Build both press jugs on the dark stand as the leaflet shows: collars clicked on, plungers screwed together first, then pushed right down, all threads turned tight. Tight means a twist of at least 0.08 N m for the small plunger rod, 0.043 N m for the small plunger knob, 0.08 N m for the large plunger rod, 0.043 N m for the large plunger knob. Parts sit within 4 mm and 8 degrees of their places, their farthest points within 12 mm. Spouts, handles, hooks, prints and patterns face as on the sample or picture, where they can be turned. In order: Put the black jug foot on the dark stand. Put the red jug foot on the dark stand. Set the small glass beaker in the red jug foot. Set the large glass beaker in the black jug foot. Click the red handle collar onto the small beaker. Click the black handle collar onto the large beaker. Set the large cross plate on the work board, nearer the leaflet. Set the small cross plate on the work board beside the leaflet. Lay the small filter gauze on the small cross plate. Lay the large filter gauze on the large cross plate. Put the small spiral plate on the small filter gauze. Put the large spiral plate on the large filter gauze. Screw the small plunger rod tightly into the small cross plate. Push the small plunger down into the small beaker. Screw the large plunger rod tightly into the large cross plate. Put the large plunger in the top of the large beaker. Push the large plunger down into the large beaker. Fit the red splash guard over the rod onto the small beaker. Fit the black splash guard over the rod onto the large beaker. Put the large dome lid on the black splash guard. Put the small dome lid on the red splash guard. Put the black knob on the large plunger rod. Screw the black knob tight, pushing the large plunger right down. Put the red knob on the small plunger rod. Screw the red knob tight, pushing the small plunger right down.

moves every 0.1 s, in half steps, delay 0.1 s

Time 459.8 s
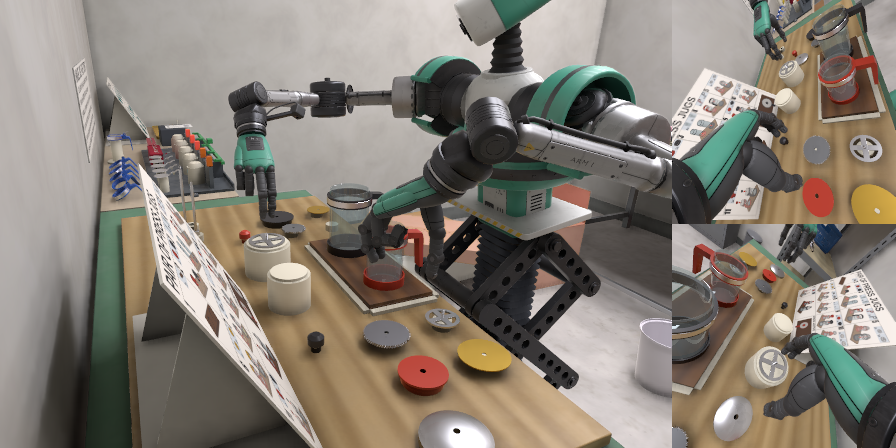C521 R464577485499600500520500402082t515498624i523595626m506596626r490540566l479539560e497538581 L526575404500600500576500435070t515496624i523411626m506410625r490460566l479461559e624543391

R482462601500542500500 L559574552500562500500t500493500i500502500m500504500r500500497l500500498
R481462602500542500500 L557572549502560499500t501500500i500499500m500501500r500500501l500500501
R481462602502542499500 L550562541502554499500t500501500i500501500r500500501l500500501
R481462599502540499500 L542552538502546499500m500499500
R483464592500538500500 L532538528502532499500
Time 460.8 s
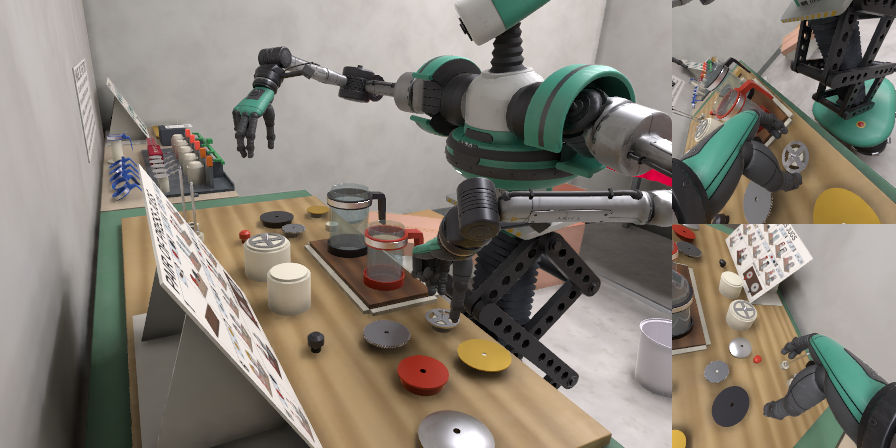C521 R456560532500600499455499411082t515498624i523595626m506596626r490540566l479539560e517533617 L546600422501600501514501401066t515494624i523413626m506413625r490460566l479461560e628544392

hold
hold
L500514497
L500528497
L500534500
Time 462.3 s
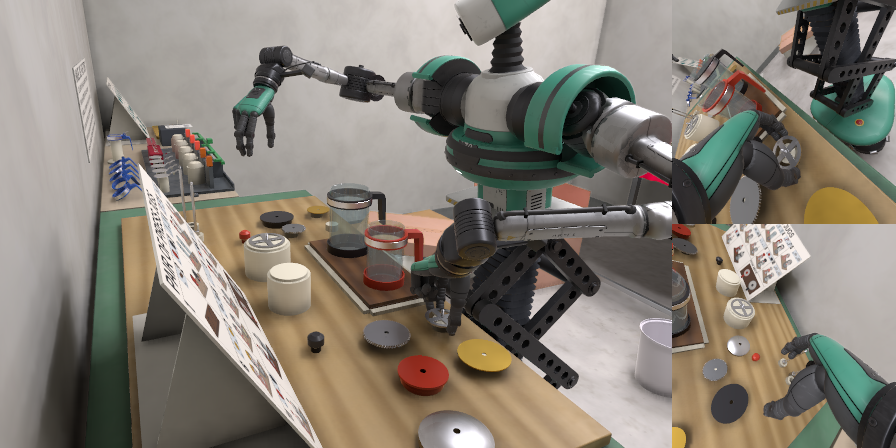C521 R456559532499600499454499411082t515498624i523595626m506596626r490540566l479539560e517532617 L546607422501600501514500401053t516485625i521418626m504417625r490460566l479461560e627547392

Lt501496500i500506500m500504500
Lm500504500
Li500506500m500504500
Lm501504500
Li499504499m501505499
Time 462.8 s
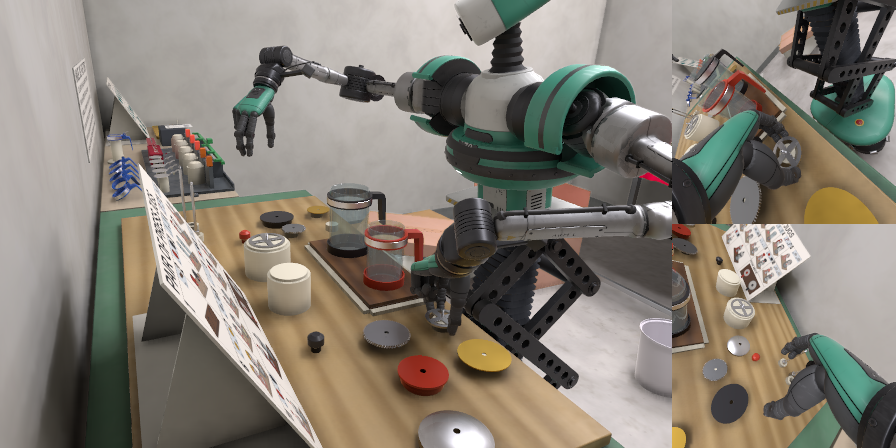C521 R456559532499600499454499411082t515498624i523595626m506596626r490540566l479539560e517532617 L546607422501600501514500401050t517486625i521421626m504421626r490460566l479461560e627547392

Li499503500m501505499
hold
hold
L500484500
L497466500
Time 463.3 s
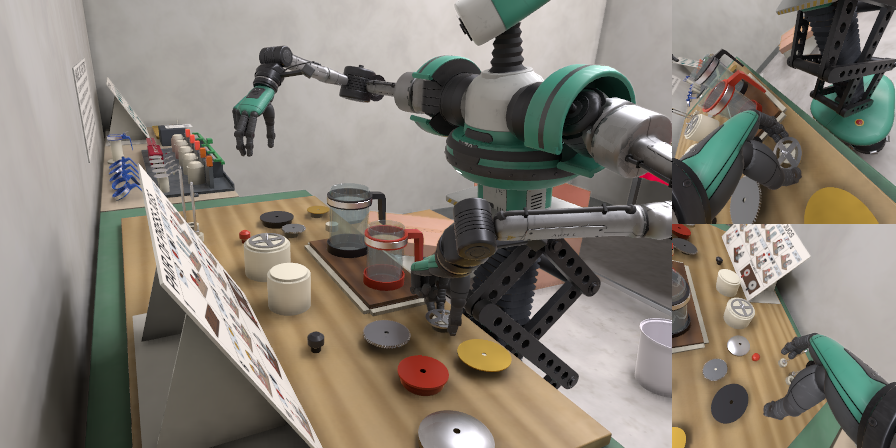C521 R456559532499600499454499411082t515498624i523595626m506596626r490540566l479539560e517532617 L546607422501600501514500401050t517487625i521421626m505422625r490460566l479461560e627547392

L487446503
L471432509
L452424514
L437426519
L424434522498500501500
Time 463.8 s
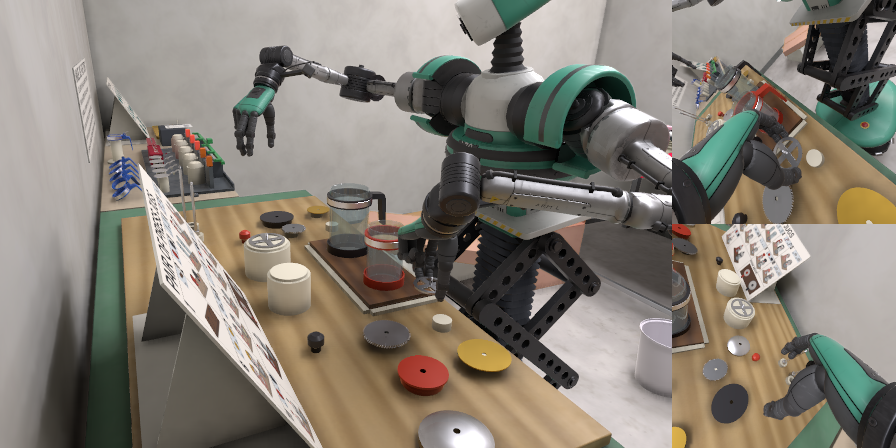C521 R456559532499600499454499411082t515498624i523595626m506596626r490540566l479539560e517532617 L538590424501600501514500401050t517487625i521421626m505422625r490460566l479461560e621549391

L416448524e400528508
Re500494500 L410468526
L404486528501500502500
L399496529
L399502529
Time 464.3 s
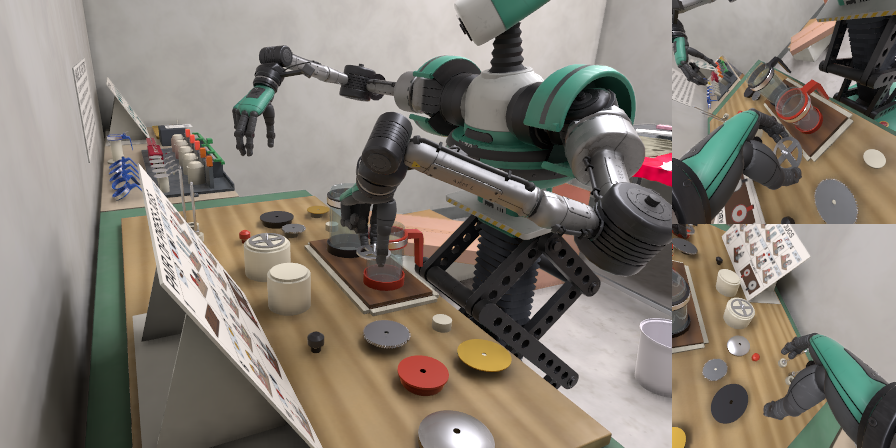C521 R456559532499600499454499411082t515498624i523595626m506596626r490540566l479539560e517532617 L514581431501600501514500401050t517487625i521421626m505422625r490460566l479461560e595557395

L401508528
L402518527
L408526524
L420532523
L440528516498500501500
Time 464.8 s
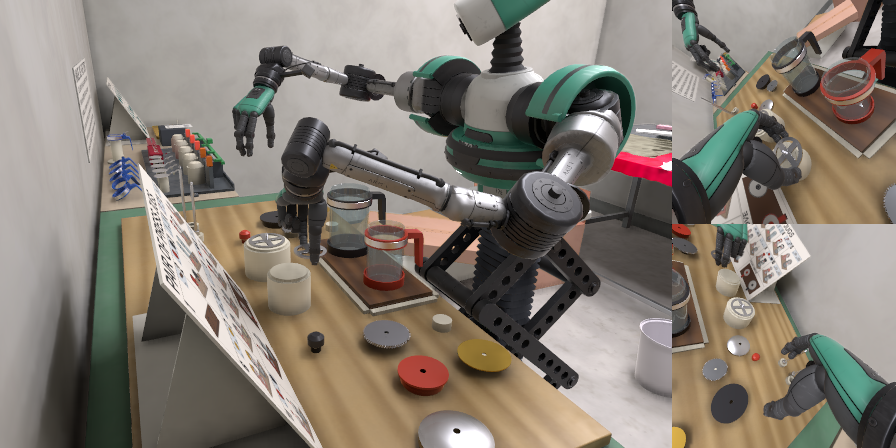C521 R456559532499600499454499411082t515498624i523595626m506596626r490540566l479539560e517532617 L489585438501600500514500401050t517487625i521421626m505422625r490460566l479461560e570557407

L461520509
L480512504
hold
hold
hold
